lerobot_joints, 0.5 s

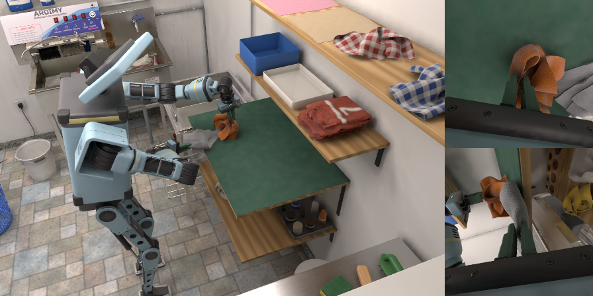R joints 68 4 -119 106 -27 -90 16, 365 102 915, 90 38 -22, -20 -10 -98, 8. L joints 75 10 -46 57 -139 98 127, 622 158 983, 15 2 -99, -98 -13 -15, 8. Torso joints 509. Base. Camera 157 -1357 2092, 20 75 -64, 95 -30 -5
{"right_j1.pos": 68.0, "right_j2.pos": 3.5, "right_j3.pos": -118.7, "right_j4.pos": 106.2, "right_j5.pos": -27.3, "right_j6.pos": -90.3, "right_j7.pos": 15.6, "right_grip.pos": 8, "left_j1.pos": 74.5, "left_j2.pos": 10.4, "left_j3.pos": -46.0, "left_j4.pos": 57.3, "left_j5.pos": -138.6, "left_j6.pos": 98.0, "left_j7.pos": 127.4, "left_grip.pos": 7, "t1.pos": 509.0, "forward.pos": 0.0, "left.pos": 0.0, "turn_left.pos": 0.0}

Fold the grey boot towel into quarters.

{"right_j1.pos": 70.9, "right_j2.pos": 4.8, "right_j3.pos": -109.8, "right_j4.pos": 111.4, "right_j5.pos": -14.2, "right_j6.pos": -93.0, "right_j7.pos": 8.8, "right_grip.pos": 6, "left_j1.pos": 76.1, "left_j2.pos": 7.5, "left_j3.pos": -46.0, "left_j4.pos": 45.2, "left_j5.pos": -141.6, "left_j6.pos": 90.8, "left_j7.pos": 130.9, "left_grip.pos": 6, "t1.pos": 509.0, "forward.pos": 0.2, "left.pos": 0.0, "turn_left.pos": 0.0}
